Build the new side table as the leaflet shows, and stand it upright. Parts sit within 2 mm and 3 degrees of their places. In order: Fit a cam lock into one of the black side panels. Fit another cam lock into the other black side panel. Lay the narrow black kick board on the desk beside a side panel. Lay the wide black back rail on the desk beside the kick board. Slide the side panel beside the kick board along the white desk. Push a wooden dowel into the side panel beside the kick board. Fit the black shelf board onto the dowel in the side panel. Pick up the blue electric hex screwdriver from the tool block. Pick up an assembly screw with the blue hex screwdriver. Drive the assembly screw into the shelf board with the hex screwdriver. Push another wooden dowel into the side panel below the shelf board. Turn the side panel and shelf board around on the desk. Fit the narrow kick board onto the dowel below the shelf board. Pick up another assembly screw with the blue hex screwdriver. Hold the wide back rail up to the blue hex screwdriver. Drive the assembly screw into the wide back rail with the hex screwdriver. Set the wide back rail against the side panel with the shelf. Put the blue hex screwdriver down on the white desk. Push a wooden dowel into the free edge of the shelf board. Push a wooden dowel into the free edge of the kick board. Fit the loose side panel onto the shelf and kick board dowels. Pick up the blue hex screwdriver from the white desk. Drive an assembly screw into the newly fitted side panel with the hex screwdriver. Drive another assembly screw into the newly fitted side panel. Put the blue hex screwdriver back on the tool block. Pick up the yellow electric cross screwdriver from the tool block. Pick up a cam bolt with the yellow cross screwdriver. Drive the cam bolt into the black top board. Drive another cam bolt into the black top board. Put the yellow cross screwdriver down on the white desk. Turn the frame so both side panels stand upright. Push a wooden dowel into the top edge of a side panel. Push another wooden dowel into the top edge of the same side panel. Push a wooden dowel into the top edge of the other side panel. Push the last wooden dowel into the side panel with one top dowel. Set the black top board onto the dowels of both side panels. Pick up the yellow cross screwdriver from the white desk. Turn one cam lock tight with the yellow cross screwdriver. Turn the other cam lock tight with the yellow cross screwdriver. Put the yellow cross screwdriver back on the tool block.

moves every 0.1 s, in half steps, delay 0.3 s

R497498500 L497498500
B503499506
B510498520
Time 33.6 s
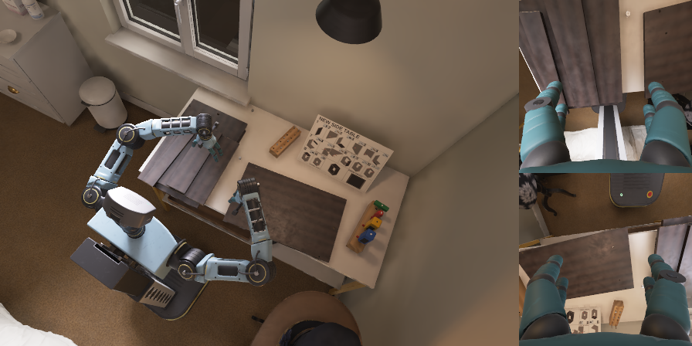C566 R513851359500600500416500555112t519434631i519566631m481566631r481434631e526809285 L469857429500600500584500445112t519566631i519434631m481434631r481566631e394814418

B519496538
B527494554
L500504506 B532493563
B532494563
L495498497 B528495555
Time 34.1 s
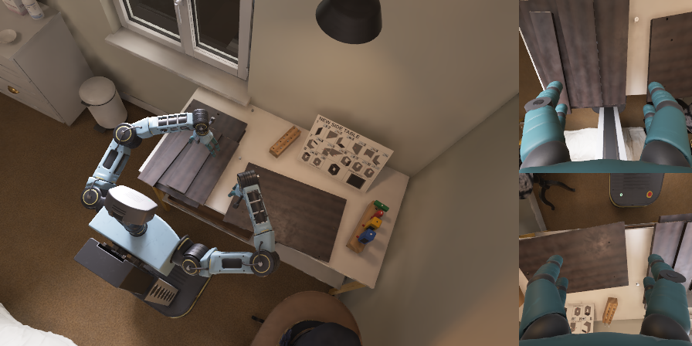C566 R513850370500600500413500549112t519434631i519566631m481566631r481434631e530809294 L464857436500600500587500451112t519566631i519434631m481434631r481566631e391815420

B521496541
B511497523
hold
hold
hold
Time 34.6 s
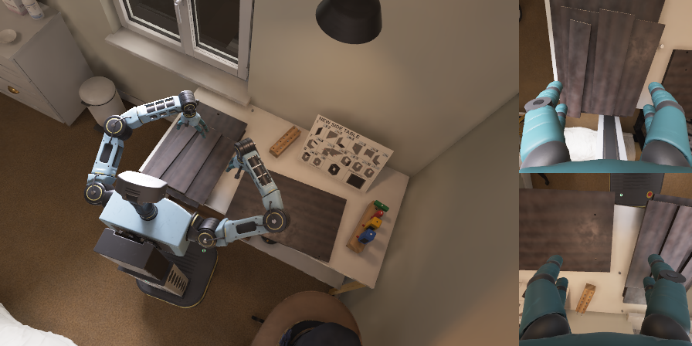C566 R510851401500600499405500532112t519434631i519566631m481566631r481434631e541809330 L449857457500600500595500469112t519566631i519434631m481434631r481566631e379814426

hold
hold
hold
hold
hold
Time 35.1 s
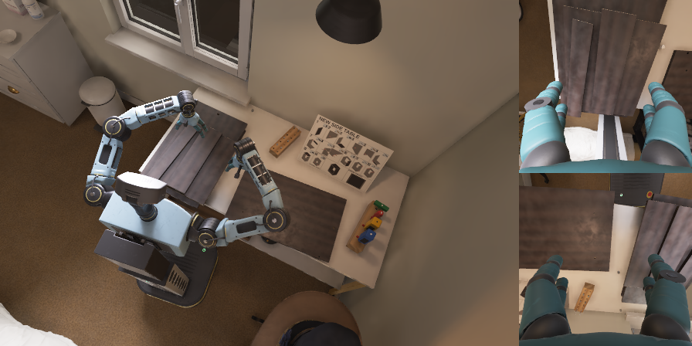C566 R510851401500600500405500531112t519434631i519566631m481566631r481434631e542809332 L448857456500600500595500469112t519566631i519434631m481434631r481566631e379814426

hold
hold
R502504514499492498500t500502500i500498500m500498500r500502500
R506510532499482498500t500512500i500488500m500488500r500512500
R511520551497472497500
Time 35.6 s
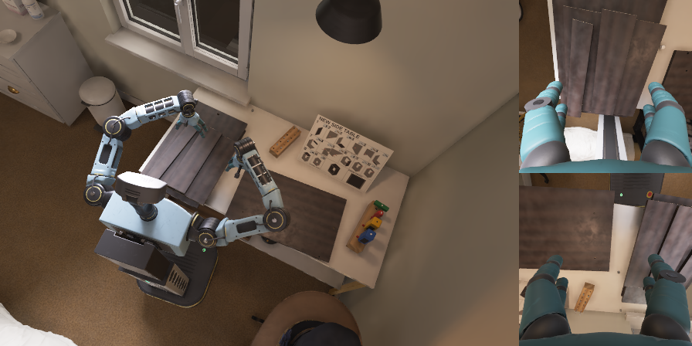C566 R510851401500600500405500531112t519434631i519566631m481566631r481434631e542809332 L448857456500600500595500469112t519566631i519434631m481434631r481566631e379814426

R514528564497464497500t500511500i500489500m500489500r500511500
R515536574496458498500t500511499i500490499m500490499r500510499
R515540577496454498500t500511500i500489500m500489500r500511500
R515546577496452495500t500511500i500489500m500489500r500511500e475500570
R512550573498452494500t500512500i500488500m500488500r500512500e473502570
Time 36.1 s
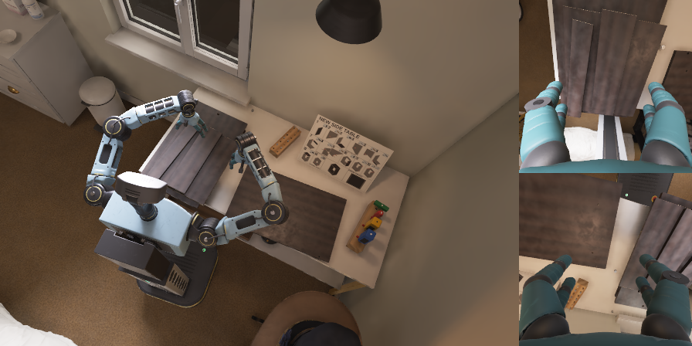C566 R512854409501600498401501516089t519448631i519553632m481553632r481447632e540808338 L448857457500600500595500469112t519566631i519434631m481434631r481566631e379814426

R509552570498452494500t500512500i500489500m500489500r500511500
R507554570497452497500t500512500i500489500m500489500r500511500
R506558566497452497500t500512500i500488500m500488500r500512500
R503560563497452497500t500512500i500488500m500488500r500512500
R500562560496450495500t500506500i500487500m500487500r500513500
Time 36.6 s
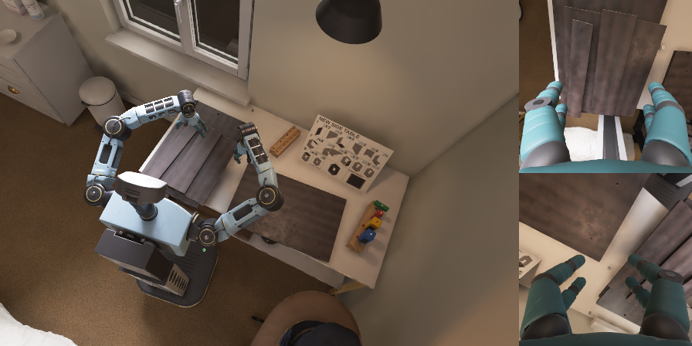C566 R515864424504600494402503482054t519467631i519536631m481536631r481463631e535808353 L448857457500600500595500469112t519566631i519434631m481434631r481566631e379815426

R498564557496450495500t500505500i500494500m500494500r500506500
R495566554496450495500t500501500e464530559
R494566552496452495500t500509497i500489496m500489496r500511496e463532555
R491566549497452497500t500501500i500497500m500497500r500503500e461532553
R489568546497452497500
